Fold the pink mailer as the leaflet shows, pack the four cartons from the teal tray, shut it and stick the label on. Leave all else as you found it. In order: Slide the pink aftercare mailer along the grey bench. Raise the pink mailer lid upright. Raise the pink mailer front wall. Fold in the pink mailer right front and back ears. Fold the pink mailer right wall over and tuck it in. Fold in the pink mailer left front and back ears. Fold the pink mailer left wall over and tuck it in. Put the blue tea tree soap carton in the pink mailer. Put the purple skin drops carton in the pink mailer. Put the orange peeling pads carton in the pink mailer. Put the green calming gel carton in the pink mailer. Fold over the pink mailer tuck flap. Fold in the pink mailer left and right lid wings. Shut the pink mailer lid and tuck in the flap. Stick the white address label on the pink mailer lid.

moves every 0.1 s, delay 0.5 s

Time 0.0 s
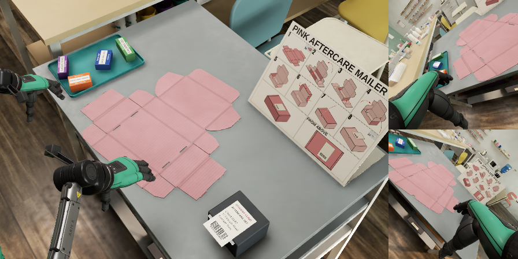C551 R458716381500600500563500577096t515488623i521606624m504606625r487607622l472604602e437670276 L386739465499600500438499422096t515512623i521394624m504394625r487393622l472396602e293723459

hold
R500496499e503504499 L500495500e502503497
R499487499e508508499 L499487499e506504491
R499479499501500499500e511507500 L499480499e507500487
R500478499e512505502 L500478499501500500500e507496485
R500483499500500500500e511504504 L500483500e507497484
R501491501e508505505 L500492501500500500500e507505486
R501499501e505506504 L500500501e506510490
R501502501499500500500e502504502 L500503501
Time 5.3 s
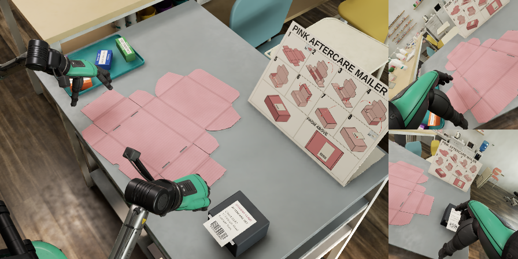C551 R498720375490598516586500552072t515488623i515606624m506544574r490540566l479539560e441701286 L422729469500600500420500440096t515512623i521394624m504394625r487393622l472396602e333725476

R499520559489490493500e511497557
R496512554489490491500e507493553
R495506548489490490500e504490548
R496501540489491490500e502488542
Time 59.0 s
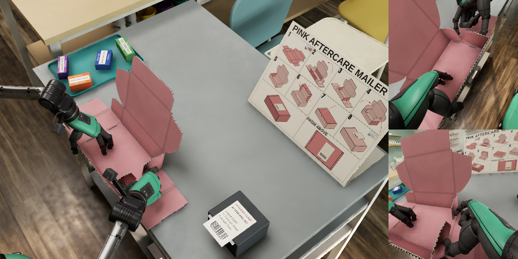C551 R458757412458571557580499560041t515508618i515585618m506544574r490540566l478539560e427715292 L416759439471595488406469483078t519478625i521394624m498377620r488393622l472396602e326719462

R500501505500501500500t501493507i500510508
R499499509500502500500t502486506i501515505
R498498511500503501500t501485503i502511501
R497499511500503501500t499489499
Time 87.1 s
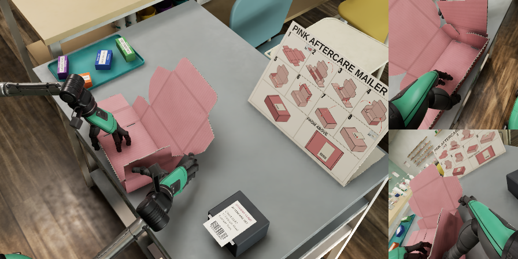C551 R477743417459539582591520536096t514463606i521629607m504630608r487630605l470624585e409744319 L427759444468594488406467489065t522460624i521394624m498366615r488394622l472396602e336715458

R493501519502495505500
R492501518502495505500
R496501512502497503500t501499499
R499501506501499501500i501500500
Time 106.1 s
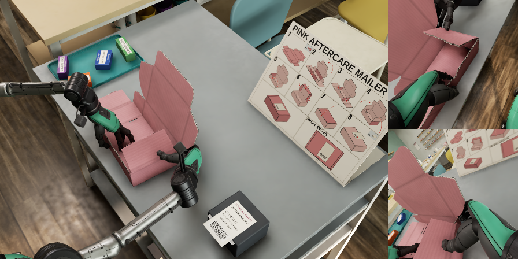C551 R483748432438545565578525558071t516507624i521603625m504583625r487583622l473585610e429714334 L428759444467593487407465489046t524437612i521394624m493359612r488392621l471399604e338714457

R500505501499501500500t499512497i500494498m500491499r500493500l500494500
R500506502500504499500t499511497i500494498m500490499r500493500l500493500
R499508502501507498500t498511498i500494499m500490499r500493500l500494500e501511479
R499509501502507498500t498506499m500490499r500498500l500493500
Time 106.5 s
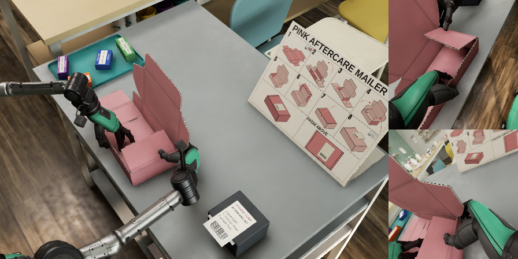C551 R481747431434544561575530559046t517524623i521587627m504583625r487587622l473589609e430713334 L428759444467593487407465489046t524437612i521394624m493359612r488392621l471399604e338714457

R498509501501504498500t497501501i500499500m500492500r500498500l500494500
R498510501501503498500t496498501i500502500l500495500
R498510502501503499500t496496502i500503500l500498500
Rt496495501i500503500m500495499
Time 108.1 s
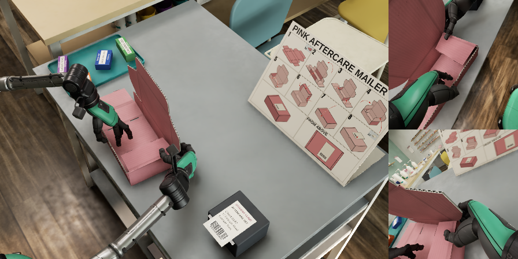C551 R481750432444544570583524551037t520525624i521583625m504571625r487579622l473574609e429719325 L428746444465593487407464493047t524438613i521393624m494360612r488393621l471398603e340710458

L518496489506533482500t495524503i500506501m503515503r500503500l501503502
L519496489507533482500t496518501i500505500m502511501r500504500l501503502
L522497486508533482500i500504500m501508500r500504500l501504502
L526500480509531484500i500504500m500506500r500504500l501504502
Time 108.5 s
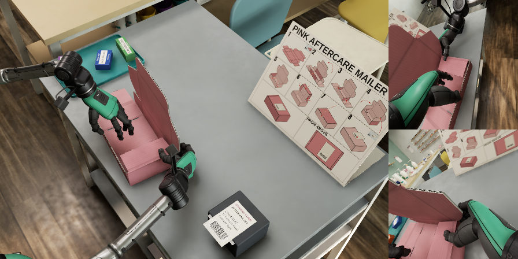C551 R481750432444544570583524551038t520524624i521583625m504571625r487579622l473574609e429719325 L435736440483598506406482528058t522461621i521396625m501380622r488393621l471398603e341708458

L533506467510522491500t499502500i500504500m500505500r500504500l500504502
L536513458512511498500i500504500m500505500r500504500l500503501
Rt496499500 L527525469511503502500i500504500m500504500r500505500l500503501
L514535488507499503500i500504500m500504500r500505500l500503501
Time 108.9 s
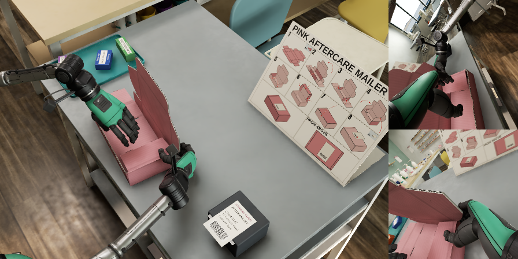C551 R481750432444544570583524551038t520524624i521583625m504571625r487579622l473574609e429719325 L443735436511598516424498565070t516485624i521403625m504396625r488397621l472401605e342708457

L505535500503498502500i500504500m500504500r500504500l500504501
Rt495499500 L501529502i500504500m500505500r500504500l500504501
L500516500i500505500m500505500r500504500l500504501
L500506500i500505500m500504500r500505500l500504501
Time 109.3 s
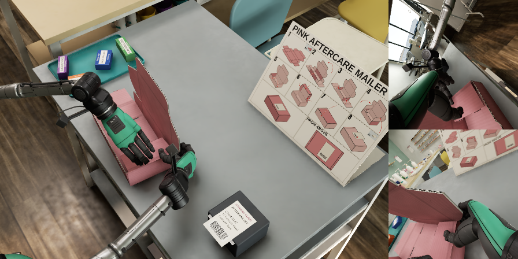C551 R481750432444544570583524551038t520524624i521583625m504571625r487579622l473574609e429719325 L459740422525593527445491583067t515488624i521409625m504404625r488403621l472407607e355706444

Li500505500m500504500r500504500l500504500
R500502499 Lm500504500r500504500
Lm500505500r500504500l500501500
Lt501499500i500502500m500502500l500503500
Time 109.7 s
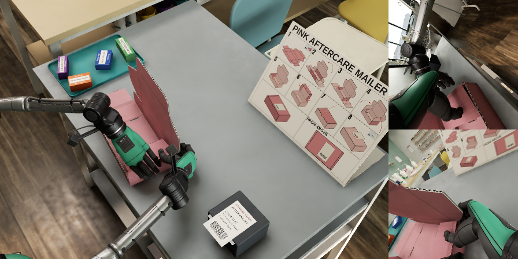C551 R481750432444545570583524551038t518524624i521583625m504571625r487579622l473574609e429719325 L460752422523593530444487582061t514488624i521414625m504410625r488409621l472411609e356710441

L498502501500501500500t501496500i500505500m500505500r500505500l500506500
L497504501500502501500m500505500r500505500
L496505501499503501500t501496500i500505500m500505500r500505500l500505500
L497505501499503501500t501496500i500505500m500505500r500505500l500506500
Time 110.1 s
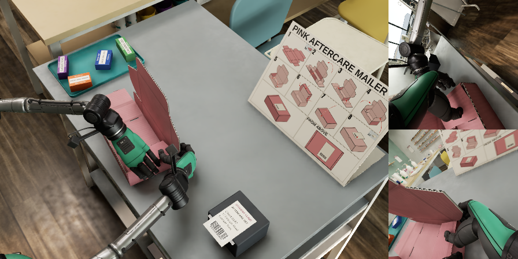C551 R481750432444545570583524551038t518524624i521583625m504571625r487579622l473574609e429719325 L460752422523593530443487582056t514488624i521419625m504415625r488414621l472416609e356710441

L498506500496503499500t502502500i500505500m500505500r500505500l500506500
L499507499493503497500i500505500m500505500r500505500l500506500
L500508500492503496500i500505500m500505500r500505500l500506500
L500508500492503495500i500505500m500505500r500505500l501505500
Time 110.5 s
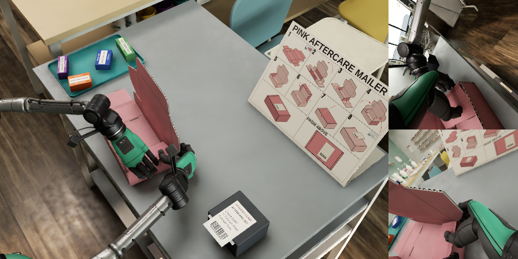C551 R481751432444545570583524551038t518524624i521583625m504571625r487579622l473574609e429719325 L459753422523593530445487583048t514485624i521423625m504420625r488419621l472421609e355710441

L501507500492503495500i501500500m500505500r500505500l501505500
L501507499492504496500i500499500m500505500r500504500l500505500
L502507499492504496500m500505500r500504500l500499500
L502507499492503496500m500505500r500504500l500499500e496505499
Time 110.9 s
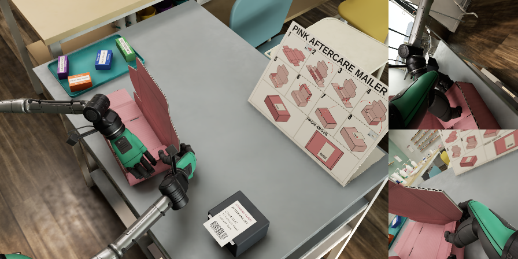C551 R481751432444545570583524551038t518524624i521583625m504571625r487579622l473574609e429719324 L458756421527594521449495586043t513486624i521430625m504427625r488426621l472430609e353714442

L501504498494502497500m500505500r500504500
L501502498497501498500t501490499i500504499m500501499r500504500
L501502498498501498500t501489499
L501501498499500499500i500504499m500501499r500503500
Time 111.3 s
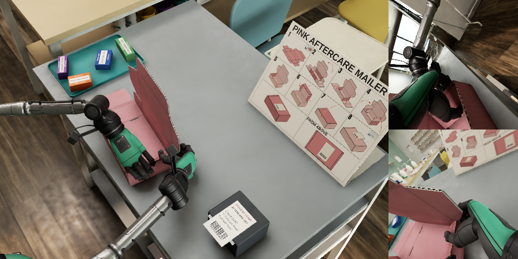C551 R481751432444545570583524551038t517524624i521583625m504571625r487579622l473574609e429719324 L459758421534594509454508589040t514487624i521431625m504433625r488432621l472434609e351717442

Rt498493500m500506500l500507500 L502500497505497503500t500492500i500503500m500503500r500502499
Rm500508500 L502499496513494508500t500492500i500503500m500504500r500503499l500501500
Ri500494500m500505500r500499500l500504500 L502499495517493510500t500491499i500504499m500505499
Rt498495500i500496500m500503500r500501500l500502500 L502499495517493510500t500489499i500506499m500506499
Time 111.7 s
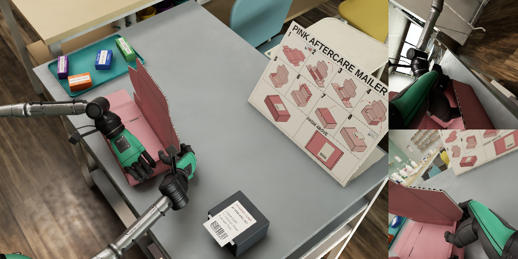C551 R481751432444545570583524551039t517523624i521583625m504571625r487579622l473574609e429719325 L459759420537593503456514589035t515484624i521433625m504436625r488436622l472433609e351718442

Ri500497500r500501500 L502498495517493510500t501488498i500506499m500506498l500501500e518475488
Rt498496500 L502498495517493509500t501488498i500507499m500506499e519470486
L501498498512495506500t501488497i500508498m501507498e513480489
Lt501488497i500508498m501508498l500501500
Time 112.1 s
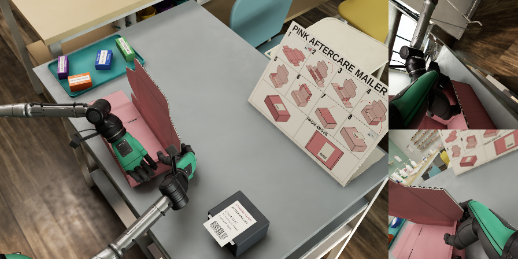C551 R481751432444545570583524551047t516517624i521582625m504578625r487579622l473580610e429719325 L460759419528594520450497587027t515479624i521437625m504437625r488438621l472434609e354714440

Lt501486497i500508498
Rt498500500 Lt501484496i499508498m500508498
L500499500t501482495i499509497m500508497r500501500l500501500
Lt502480495m500509497
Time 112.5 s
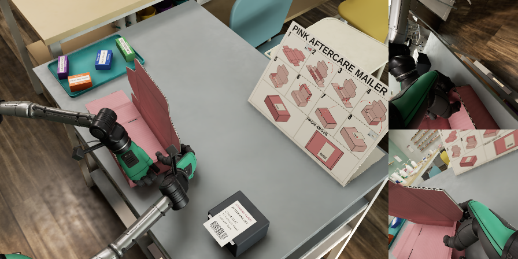C551 R481751432444545570583524551050t515514624i521579625m504579625r487579622l473582610e429719325 L460758418514590542444471578019t515474624i521441624m504441625r488439621l472435609e361704435

Rt498500500 Lt502479494i499510497m500510497l500501500
Rt498501500 L500499500t502478493i499511496m500510496r500501500l500501500
hold
Lt503476492i500513495m501511495r500501500l500501500
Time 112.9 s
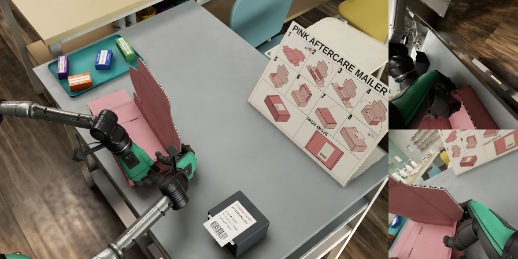C551 R481751432444545570583524551050t515514624i521579625m504579625r487579622l473582610e429719325 L460758419513589543444471578018t515474624i521442625m504442625r488439621l472435609e361704435

L500499500
Rt497500500 Lt503474491r500502500l500501500
R500500500499500501500 L499500501495501498500e495501508
R500499500498500503500t497500499 L499501503486504493500t503472490i499515494m501512494r500502499l501502500e487507520
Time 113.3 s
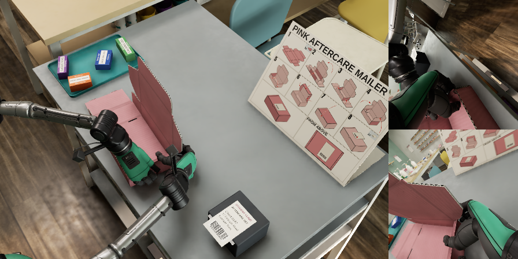C551 R481751432444545570583524551049t516515625i521579625m504579625r487579622l473582610e429719325 L460758418513589543445471578016t514473624i520442625m503442626r488440621l472437609e361704435

R500498501498500504500 L498502505480507490500
R500497501497500505500 L498503506478508489500t503471489i499517493m501513494r500502499
R501498500498500504500 L499505506477508489500i499518492m501515493l500501500
R501499500499500502500t502500501 L499507505477507488500t503472489i499520491m501516491r500504499l500501500
L500507504484504492500
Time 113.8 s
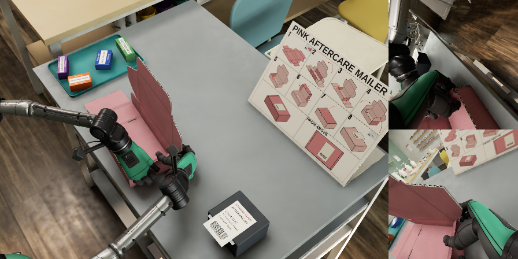C551 R481751432444545569582526550049t515514625i521579625m504579625r487579622l473582610e429718325 L460758418516591537445477580016t515473624i521442625m504442626r488442621l472438609e361704436

L502506501498500500500t504471489i499522490m501518490r501507497l500504499
Rr500499500 L503505498507496505500
L503505496510495507500t504471489i498524489r501508497
L502504496511495507500t504469488m499519490l500504499
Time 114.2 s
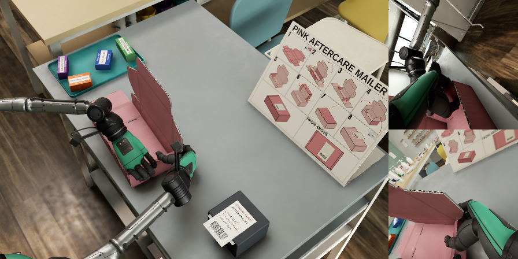C551 R481750432441544568581532549049t513515624i521579625m504579625r487580622l473582610e430716327 L460758419534594505454512588015t514470623i521440626m504440627r487439622l473438610e353712443

Rr500499499 L502504496511495507500
L501504497509496506500t504465486i497523489m498518490
Lt504463484e504493498
L499503500t505461483
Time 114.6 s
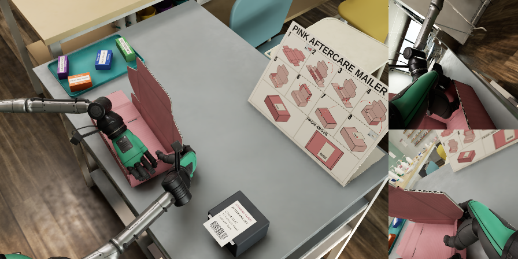C551 R481750432441544568581533549049t515515625i521579625m504579625r487580622l473582610e430716327 L460758419531595508452508587015t515470622i523441626m507441627r488440621l473439609e354712442

hold
Rr500500501
hold
R500499500
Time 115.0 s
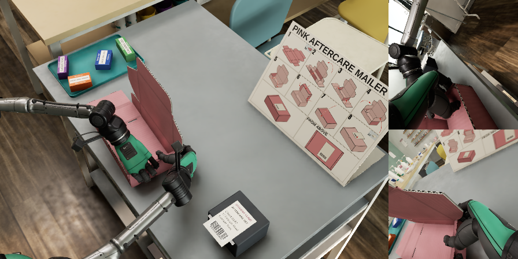C551 R481750432441544568581533549049t515515625i521579625m504579625r487579621l473582610e430716327 L461758418523595522447493585015t515473623i520443625m508443626r488443621l473441609e357707440

R499499500
hold
Lt506460482i500522489m498517490
Rr500499499
R500500500
Lt506469489i501517492m504512493r501502499
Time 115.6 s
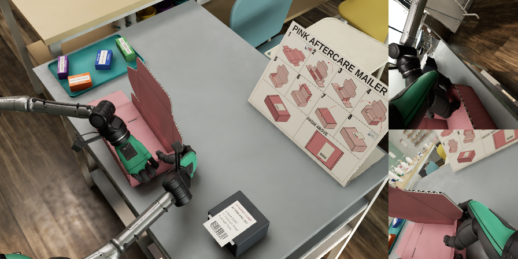C551 R481750432441544568581533549049t515515625i521579625m504579625r487580622l473582610e430716327 L461758418523595522447493585015t515472624i520443625m507443626r488443621l473441609e357707441

R500498500498500504500r500498500 Lt502489497i501506498m502504498r500501500
R501496501495500507500 L500503501498500499500t500501500i500499500m500499500r500499500l500499500
R501495501494499509500r500497500 L499504503492502496500t500501500i499499500r500498500l500498500
R501495501495499508500 L498506506484504492500t500501500i499498500m499498500r500498500l500497500
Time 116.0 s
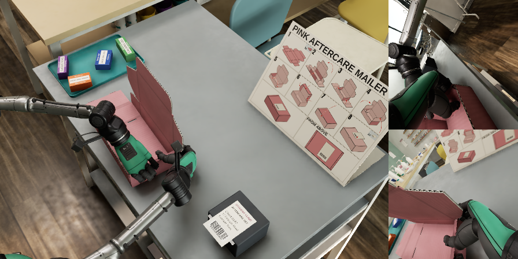C551 R481750432441544568581533549049t515515625i521579625m504579625r487581622l473582610e430716327 L461758418523595522447493585014t513472624i519443625m500444625r487443621l473441609e357707441

R500497501497500505500r501495500 L498507507480505489500t500501500i499498500m499498500r500497500l500497500
L498506507481505489500t501502500i500495500m500495500r500494500l500494500
R499499500r501494499 L499504504488503493500t502500500i501494500m502492499r501493500
Rr500494499 Lt502498500i502495500r501494501l499495500
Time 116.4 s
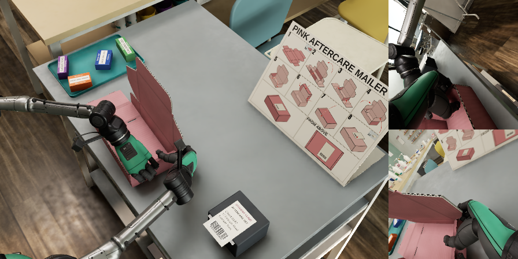C551 R481749432438543566578540547049t515515625i521579625m504579625r487582622l473582610e431713331 L461758418524595520448496585018t513475624i520442625m501442626r487442621l473441609e356708441

L500501499t502496500i502498500m503498499l499496501
Lt501490499i501504499m502504500r500505501l499499500
Rr500498500 Lt501483497i500509498m502507499r500508500
Rr500499500 Lt500488497i500507498m501505499l500501500
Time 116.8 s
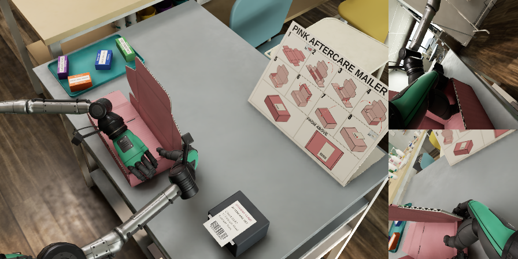C551 R481748432435541564576547546049t515515625i521579625m504579625r488580622l473582610e431712333 L460760420538592493455525586026t513478624i519437625m500437626r487437621l473434609e351717443

L500500500500501500500t501487497i500507499m500504499r500504499
L500500499t501486497m500504499
Rr500500501 Lt501484496i499508498r500504498l500501500
Lt501482496i499509498m500505499
